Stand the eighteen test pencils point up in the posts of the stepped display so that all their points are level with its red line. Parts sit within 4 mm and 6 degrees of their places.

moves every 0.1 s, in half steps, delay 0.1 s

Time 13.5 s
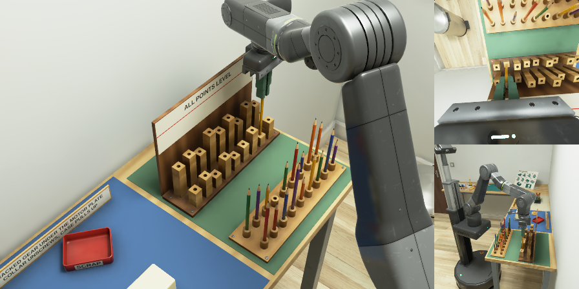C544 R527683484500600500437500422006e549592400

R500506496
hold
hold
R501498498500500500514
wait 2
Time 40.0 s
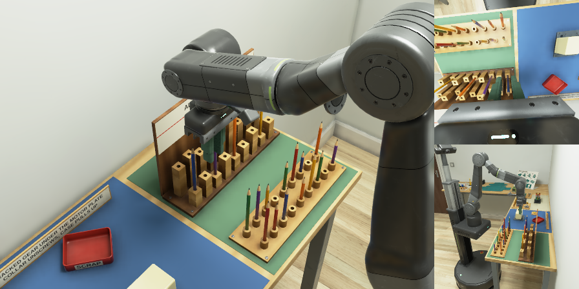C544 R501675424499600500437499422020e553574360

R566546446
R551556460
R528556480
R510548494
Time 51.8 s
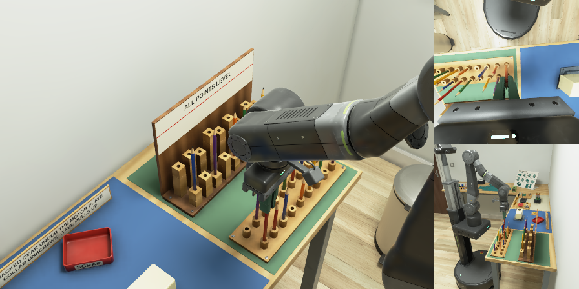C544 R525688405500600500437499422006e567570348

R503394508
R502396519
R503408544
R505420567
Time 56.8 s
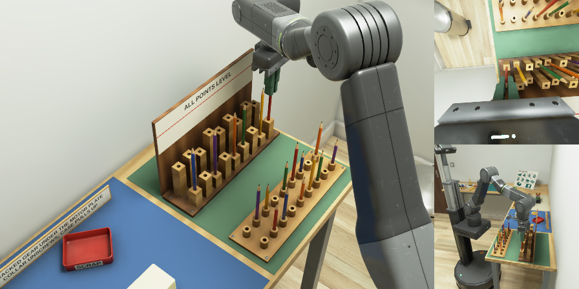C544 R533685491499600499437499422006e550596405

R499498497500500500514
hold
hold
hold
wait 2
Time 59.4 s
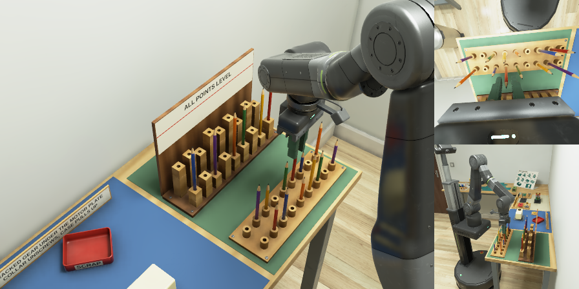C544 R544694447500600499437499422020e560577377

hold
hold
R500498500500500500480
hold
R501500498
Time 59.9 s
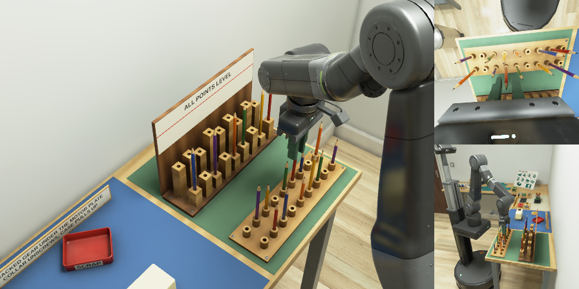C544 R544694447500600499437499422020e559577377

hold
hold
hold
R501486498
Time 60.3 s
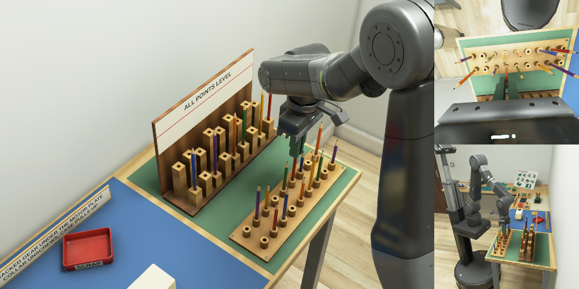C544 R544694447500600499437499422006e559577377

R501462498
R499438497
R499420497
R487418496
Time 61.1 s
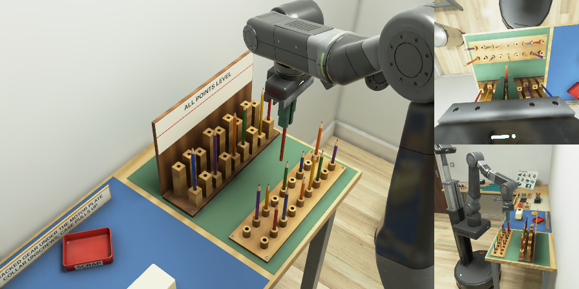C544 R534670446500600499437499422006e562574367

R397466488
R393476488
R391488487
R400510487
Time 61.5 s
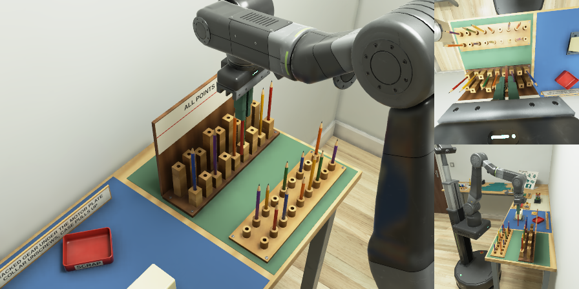C544 R511663443500600499437500422006e555575367

R414536489
R439550493
R469552496
R493540496502500501500
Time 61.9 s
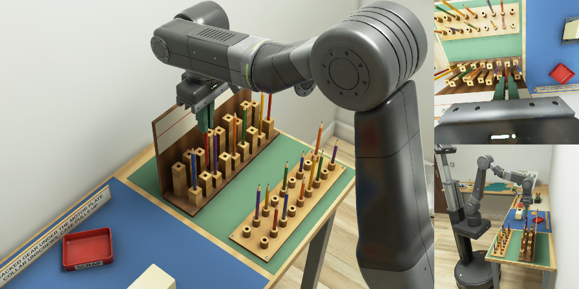C544 R494672442500600499437499422006e545579371

R501524498
R503512499
hold
hold
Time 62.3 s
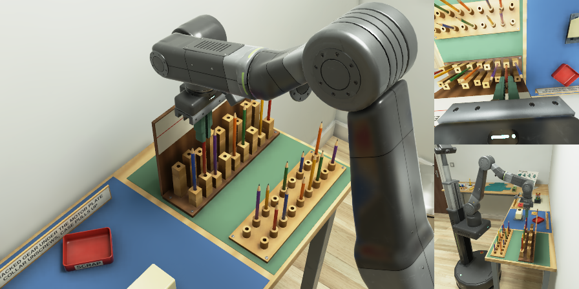C544 R493677442500600500437500422006e542580372

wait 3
R503498499
hold
R503500499
hold
hold
R501502498
R502508496
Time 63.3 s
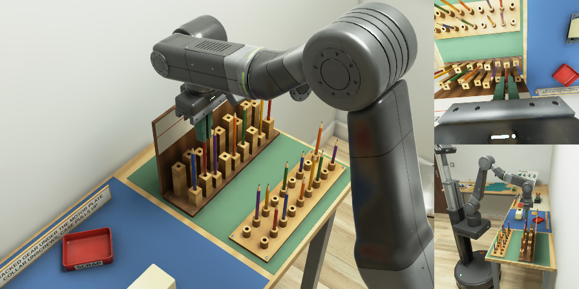C544 R494677442500600500437500422006e542580373

R502512496
R501516498
R501524498
R503528499
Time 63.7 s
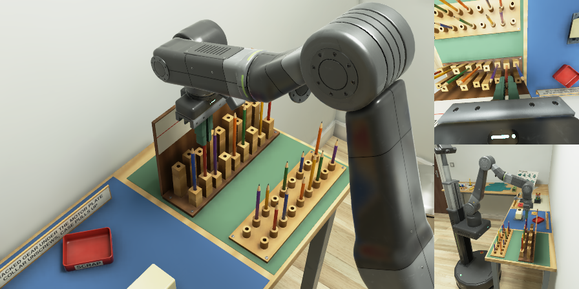C544 R494680441500600500437500422006e542581373

R503522499
R501516498
R501508498
hold
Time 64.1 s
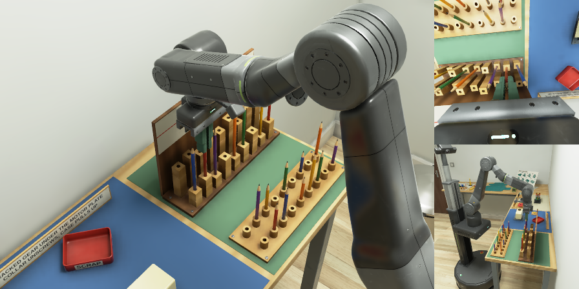C544 R494685441500600500437500422006e540582375

hold
R503500499500500500514
hold
hold
hold
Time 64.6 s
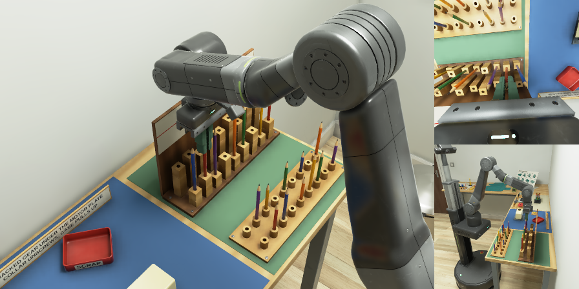C544 R494685442500600500437500422009e540582375

R501498498
hold
R501486498
R501466498
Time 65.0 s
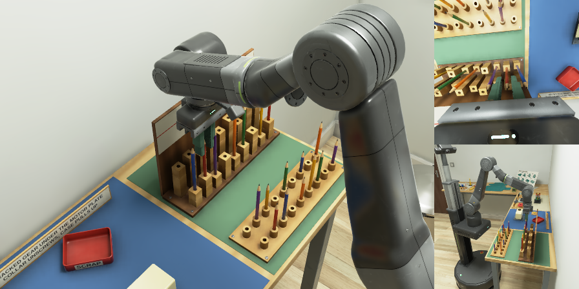C544 R494685441500600500437500422020e540582375

R503444499
R505424498
R523422498
R553436497
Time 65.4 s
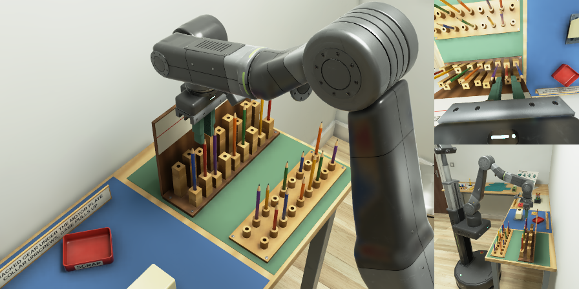C544 R494674441500600500437500422020e543580372

R580458496
R595476497
R601492498
R602502496
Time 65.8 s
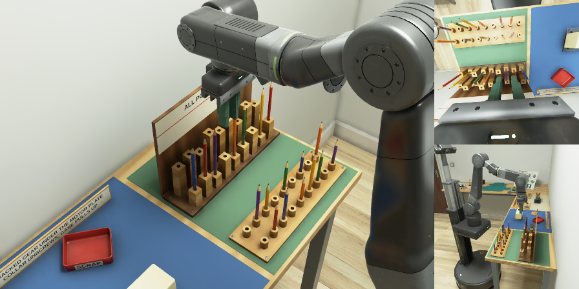C544 R509664441500600500437500422020e554575366

R603510494
R603518494
R597526496
R595534497
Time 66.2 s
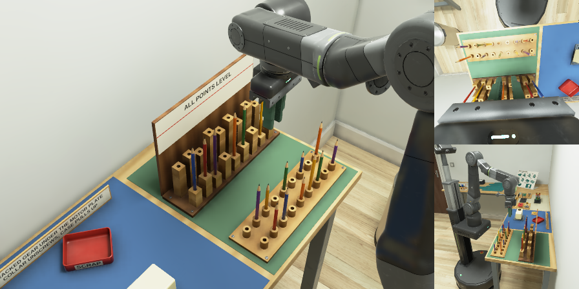C544 R531666440499600500437499422020e563572361

R586546497
R575560497
R553574497
R525582499
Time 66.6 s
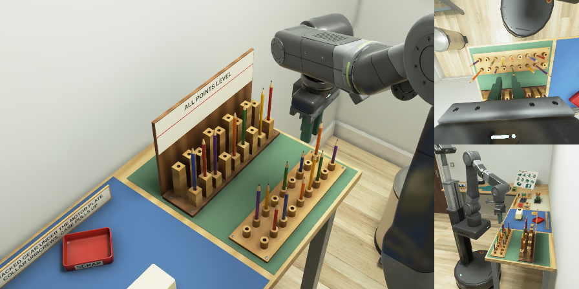C544 R550677440499600500437499422020e567572362

R505576498
R501558498
R501536498
R501520498
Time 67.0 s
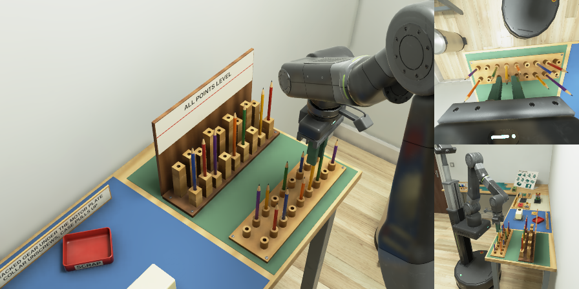C544 R553693440500600499437499422020e564574370

R499508497
R499502497
hold
hold
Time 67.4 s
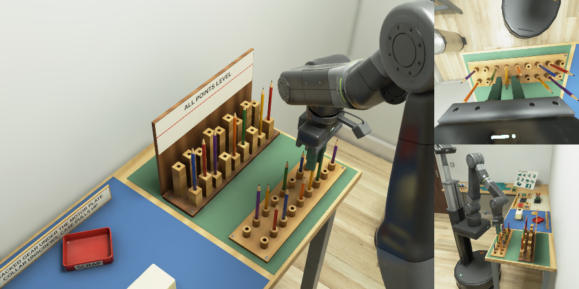C544 R553696440500600500437500422020e564575372

hold
hold
R499500497
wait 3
R500500500500500500480
hold
R501498498
hold
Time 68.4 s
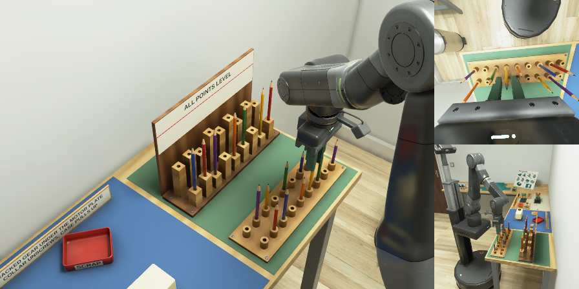C544 R553696440500600500437500422020e564575372

hold
hold
hold
hold
hold
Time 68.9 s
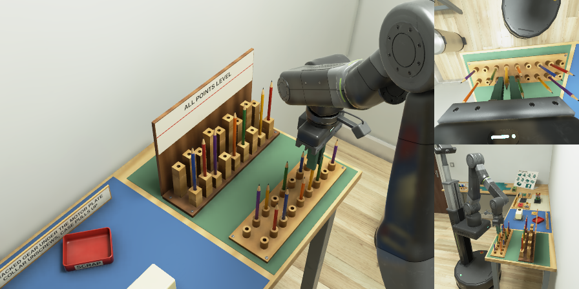C544 R553696440500600500437500422006e564575372

hold
R499488497
R499468497
R501440498
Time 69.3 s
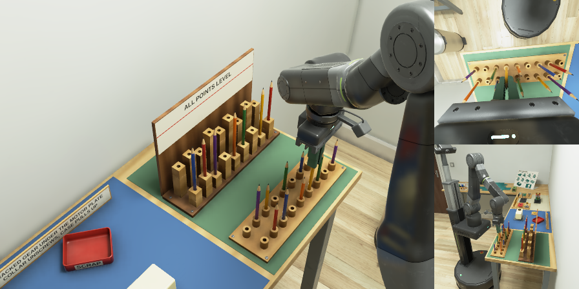C544 R553694440500600500437500422006e564575371

R500416500
R498404499
R496402500
R479410506
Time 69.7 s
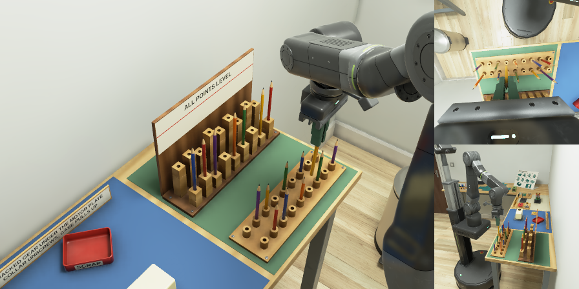C544 R553676440500600500437500422006e568572362

R454428513
R430450521
R414474527
R406492530
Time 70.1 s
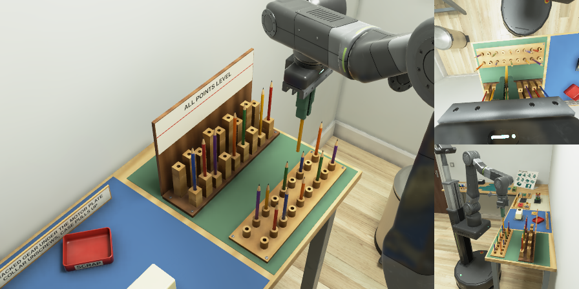C544 R542662444500600500437500422006e567571359

R405506531
R406516530
R408524529
R414532527
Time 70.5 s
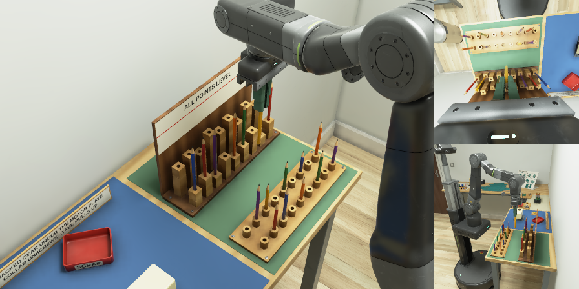C544 R521664450501600499437500422006e557575369

R419542525
R440544518
R469540509
R490530502
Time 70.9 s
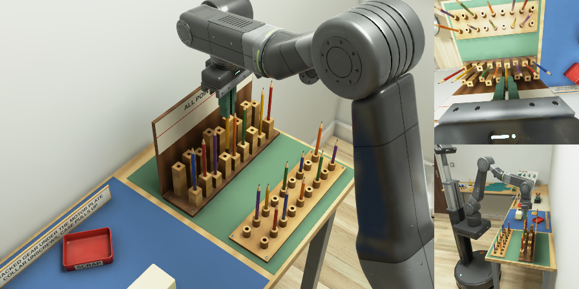C544 R505673455500600499437500422006e546581378

R499520497
R501510498
hold
hold
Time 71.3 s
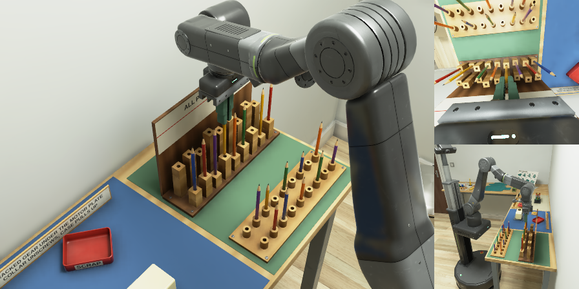C544 R504677456500600500437500422006e544582380

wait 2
R504504497
R504508497
R501512498
R501516498
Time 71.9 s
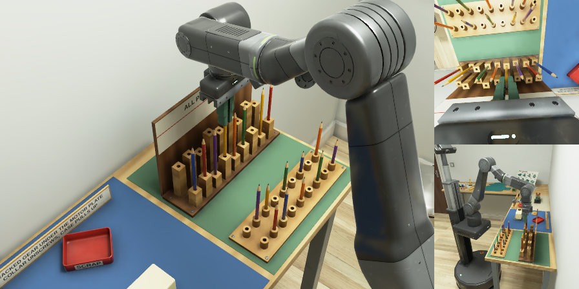C544 R505678456500600500437500422006e544583380

R501522498
R501528498
R501526498
R501518498
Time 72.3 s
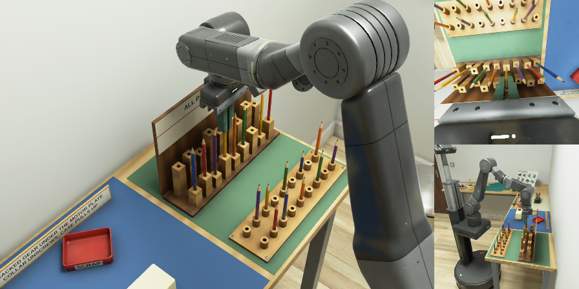C544 R505684456500600500437500422006e543584382

hold
hold
hold
R501500498500500500514
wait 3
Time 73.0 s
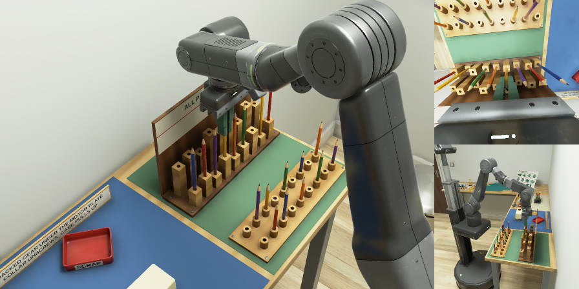C544 R505685456500600500437500422006e543584382

hold
hold
R503486499
R503464499
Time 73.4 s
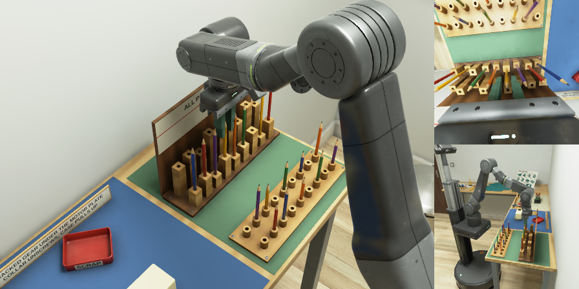C544 R505685455500600499437500422020e542584382

R502444496
R502434496
R510438480
R523452453
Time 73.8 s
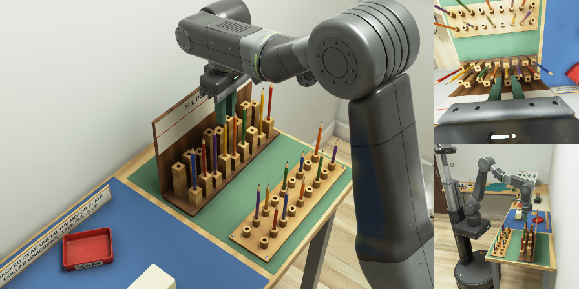C544 R505673455500600500437500422020e545582379

R533470427
R538488412
R541508407
R543522407
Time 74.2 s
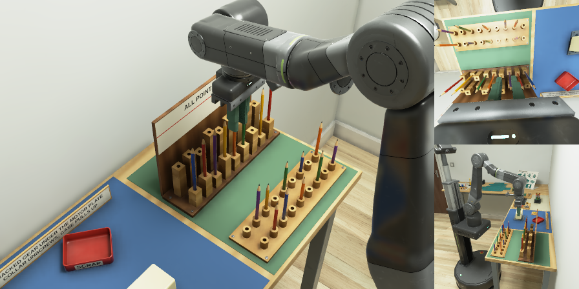C544 R512669439500600500437500422020e554575367

R539540415
R537558424
R527574444
R515586469
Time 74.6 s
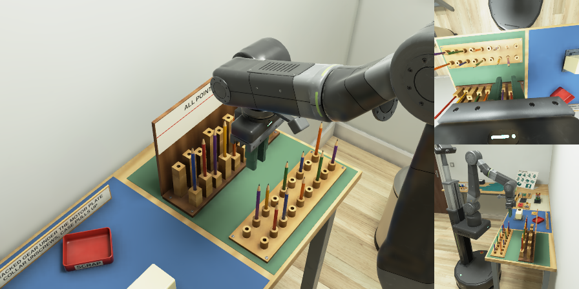C544 R520679422500600500437500422020e562571355

R506582487
R503564495
R501540498
R501522498
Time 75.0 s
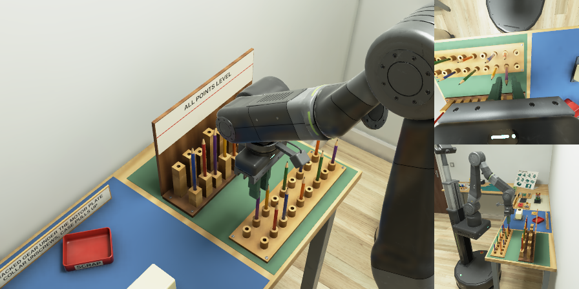C544 R522695419500600499437500422020e557573360

R501510498
hold
hold
R500498500500500500480
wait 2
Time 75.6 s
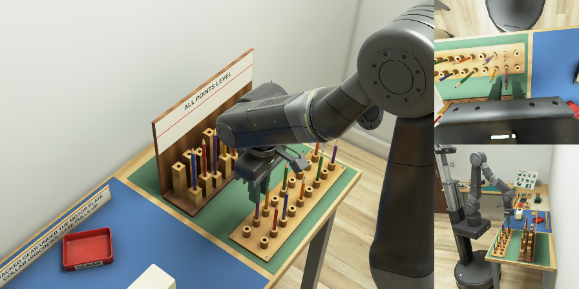C544 R522697419500600499437500422020e555574362

hold
hold
hold
R501496498
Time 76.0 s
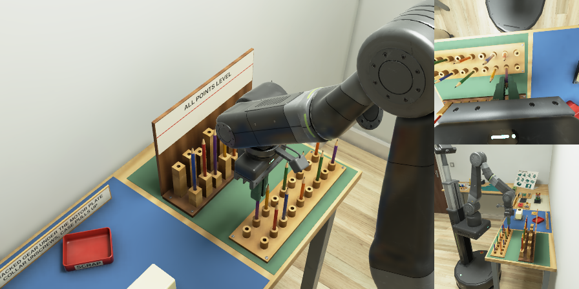C544 R521697419500600499437500422006e555574362

R501476498
R501450498
R503422499
R500406504
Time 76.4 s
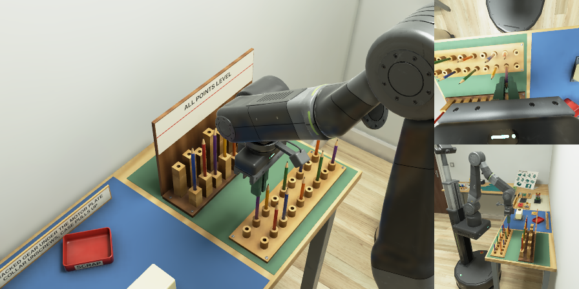C544 R521692419500600500437500422006e558573359

R501406525
R502416550500500500500
R501434576
R499454593
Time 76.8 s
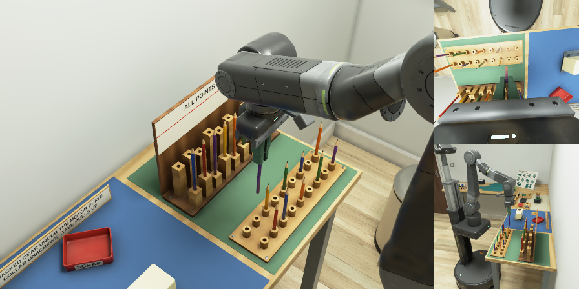C544 R522672424500600500437500422006e564571354

R499472602
R500482605
R502490606
R502498606
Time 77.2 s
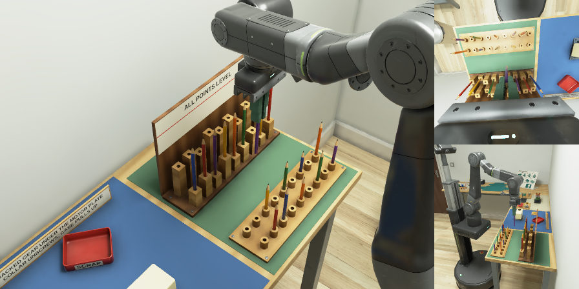C544 R521664446500600499437499422006e558574367

R501508603
R501516598
R501526580
R500534555
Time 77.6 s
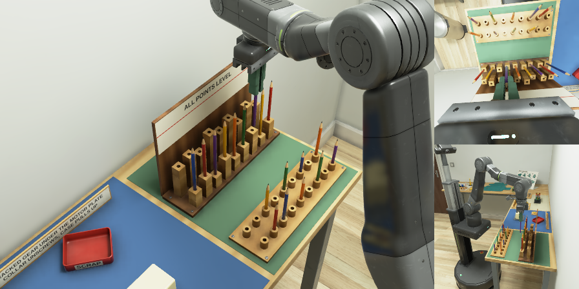C544 R522666469500600499437499422006e551583385

R500540527
R502540505
R502530496
R499516497
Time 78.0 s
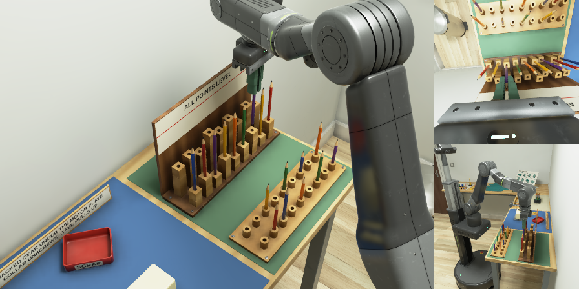C544 R522674477500600499437500422006e549588393

R499506497
hold
hold
hold
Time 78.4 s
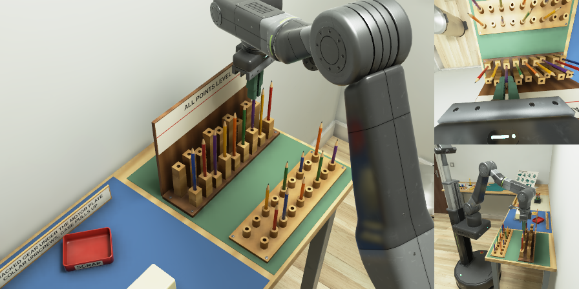C544 R522677477500600500437500422006e548588393

R501504498
R501508498
R501512498
R499514497
R499522497
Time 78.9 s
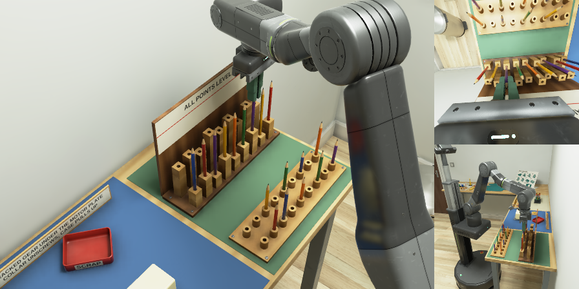C544 R522679477500600500437500422006e548588394

R501528498
R501526498
R501518498
hold
